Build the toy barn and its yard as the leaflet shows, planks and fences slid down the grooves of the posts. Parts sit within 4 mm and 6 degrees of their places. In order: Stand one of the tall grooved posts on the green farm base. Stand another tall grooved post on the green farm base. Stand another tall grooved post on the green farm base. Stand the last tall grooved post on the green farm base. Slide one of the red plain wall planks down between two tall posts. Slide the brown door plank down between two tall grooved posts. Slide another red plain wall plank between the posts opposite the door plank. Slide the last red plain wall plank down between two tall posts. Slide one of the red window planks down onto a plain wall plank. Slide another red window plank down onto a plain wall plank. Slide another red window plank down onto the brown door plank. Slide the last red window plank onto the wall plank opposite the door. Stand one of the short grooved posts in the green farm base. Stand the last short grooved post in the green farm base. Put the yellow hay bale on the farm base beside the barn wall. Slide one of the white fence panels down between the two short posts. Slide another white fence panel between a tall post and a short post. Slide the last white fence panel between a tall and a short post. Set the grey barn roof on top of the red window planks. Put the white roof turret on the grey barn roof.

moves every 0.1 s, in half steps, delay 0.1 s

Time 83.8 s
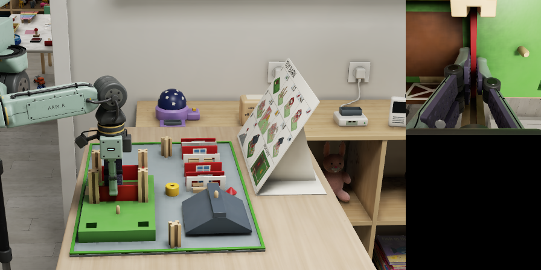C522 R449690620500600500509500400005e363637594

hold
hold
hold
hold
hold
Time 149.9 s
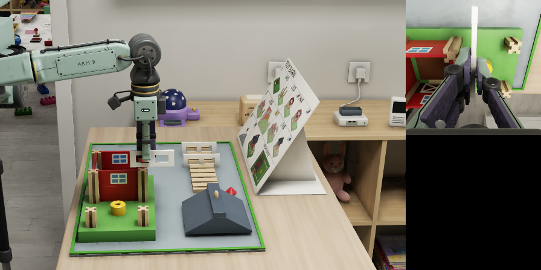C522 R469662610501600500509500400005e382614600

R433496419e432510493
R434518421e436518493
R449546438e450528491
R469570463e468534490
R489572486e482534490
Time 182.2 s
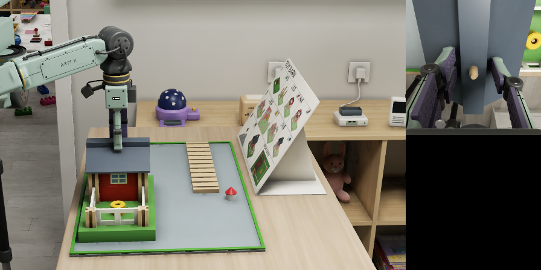C522 R451663635500600500508500400044e372623596

R510450501
R527442502500504500500
R553460505500508500500
R581496508500512500500e572480516
R597526508500514500500e582492517
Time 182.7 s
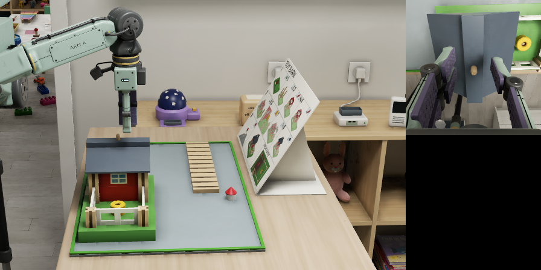C522 R459652636500600500504500400044e378616599

R603536506499516498500e587504518
R599536506499516498500e585508522
R600536508499516498500e585512527
R604536508499514498500e587512533
R601536507499514498500e585514537
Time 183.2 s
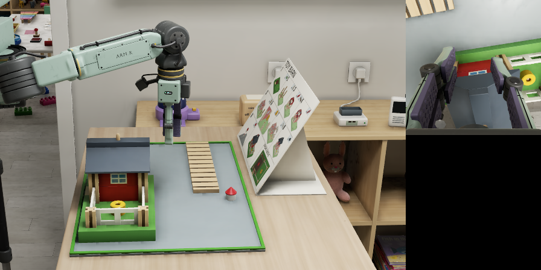C522 R486661638499600500490500401044e402617605

R601536507499516498500e582518540
R601538507499516498500e584522547
R600544508499514498500e579528550
R591554506498514497500e570532548
R574570505498512497500e558540539
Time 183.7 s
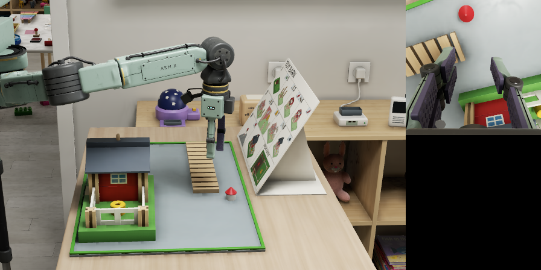C522 R513671640499600501477500403044e425622617

R554586504499508498500e540544527
R532584501499504498500
R513568499
R502542499
R499518498
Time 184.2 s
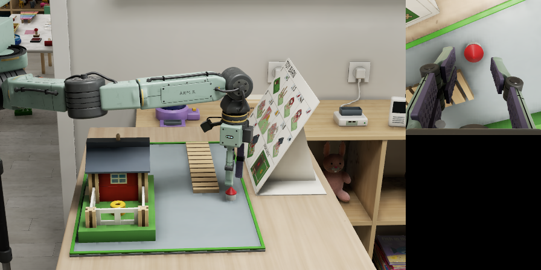C522 R523690640499600500471500404044e435633623

hold
hold
R500518500
R499536503
R498544501
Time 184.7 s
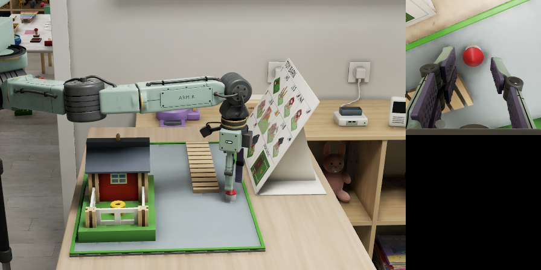C522 R523694640500600500471500404044e434634622

R500534500
R500520500
Re497496499
hold
hold
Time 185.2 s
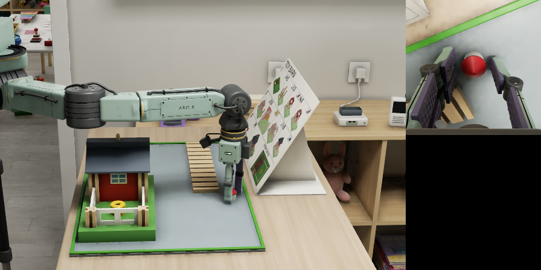C522 R523700640500600500471500404044e434638622

R500500500500500500460
R500500500500500500460
R500500500500500500460
R500500500500500500461
hold
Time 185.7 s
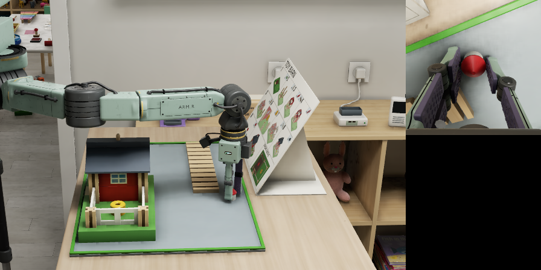C522 R523700640500600500471500404029e434637622

hold
hold
hold
R500496500
R500480500
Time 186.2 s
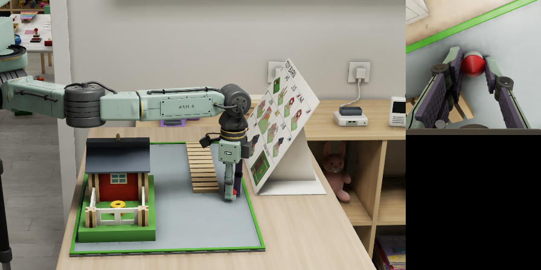C522 R523700640500600500471500404027e434638622

R500458500
R494434499
R483418499e485456495
R460416497500498500500e468452480
R440422495e451452467
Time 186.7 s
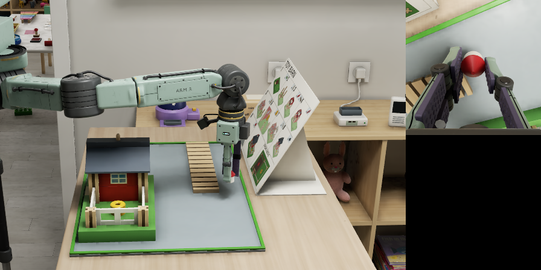C522 R520685640500600499472500404027e433631621

R423434494501496502500e438462458
R413442493e430466457
R410448493501496502500e427468459
R410448493501496502500e425470464
R410448493502496503500e424470470
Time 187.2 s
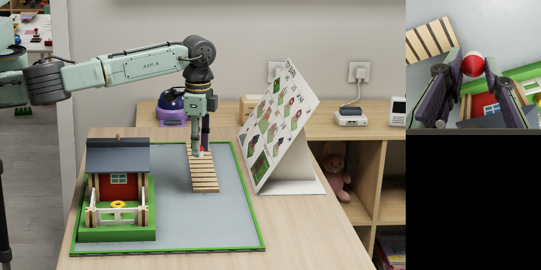C522 R499668639501600499475500403027e415620610

R408446492502496503500
R410446493501496502500
R410448493501496502500
R409446494501496502500e422476485
R409446494501496502500e423476490
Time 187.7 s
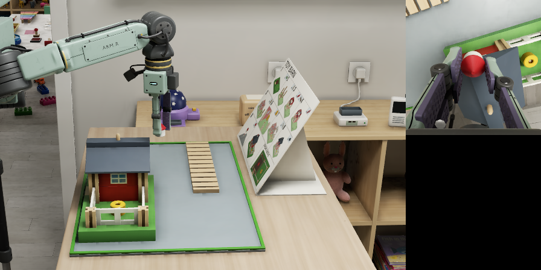C522 R474653637501600500479500402027e395614603

R409448494501496502500e424484491
R410456493501496502500e425490493
R430492494
R452528495499498503500
R477546498
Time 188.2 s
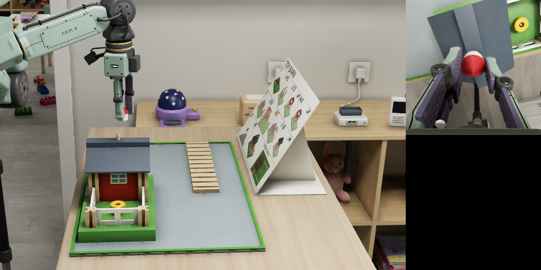C522 R453645636501600500482500402027e374610601

R493540500
R500522500
R500508500
hold
hold
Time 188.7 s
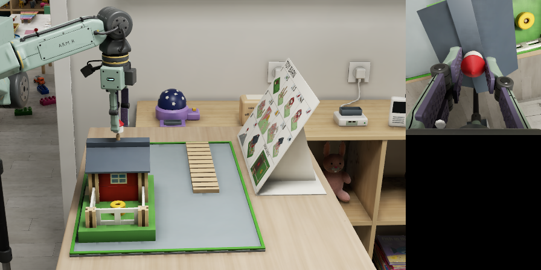C522 R451652635500600500482500402027e372615599

R500506500
R499512498
R499518498
R502520499e496506498
R500520500e497504499
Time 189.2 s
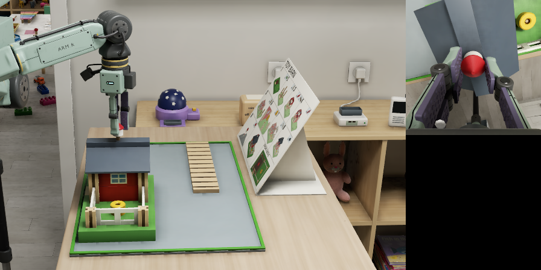C522 R451655635500600500482500402027e371616598

R500518500e496506498
R500512500
hold
hold
R500504500501500502532
hold
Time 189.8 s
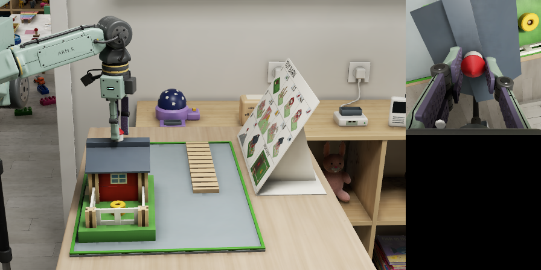C522 R451658635500600500482500402027e371617598

hold
hold
hold
hold
hold
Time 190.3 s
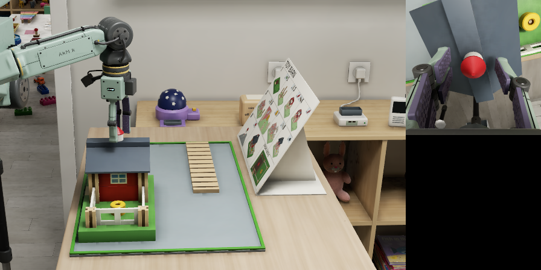C522 R451658635500600500482500402059e371617598

hold
R500488500
R500468500
R504450507
R510438515e518466514
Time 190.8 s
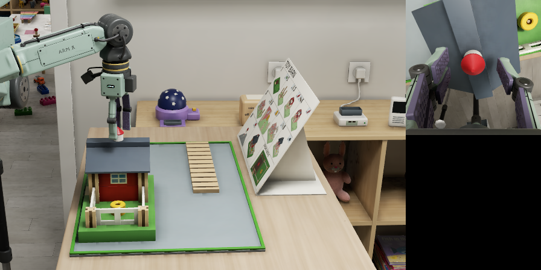C522 R451655635500600500482500402060e372616598

R525448536e535460518
R544472562e559464522
R556494581500500500500e575470526
R559500586e580474530
R549500573e573488525
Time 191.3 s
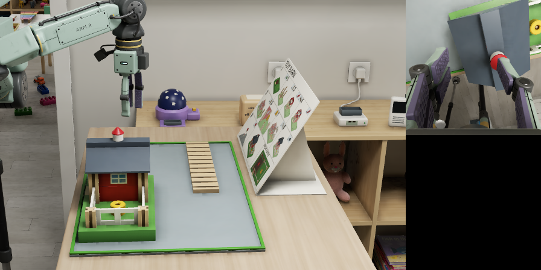C522 R459645647499600500482500402059e384607604

R537500555e562510513
R522502531e543520504
Re519514500
R501500502
hold
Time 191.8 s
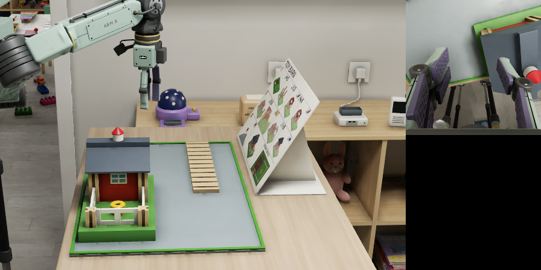C522 R468645660499600500482500402059e398608608

hold
hold
hold
hold
hold
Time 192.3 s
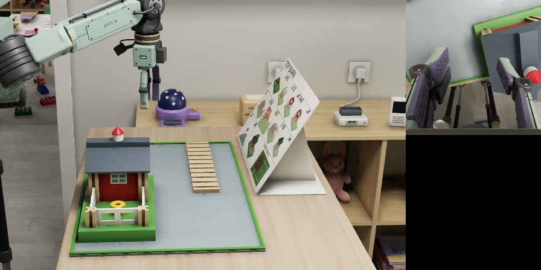C522 R468645660500600500482500402059e398608608

hold
hold
hold
hold
hold
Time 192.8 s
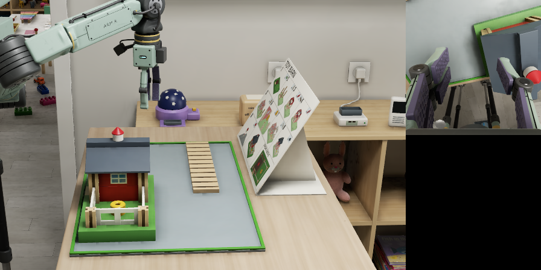C522 R468645660500600500482500402059e398608607

done
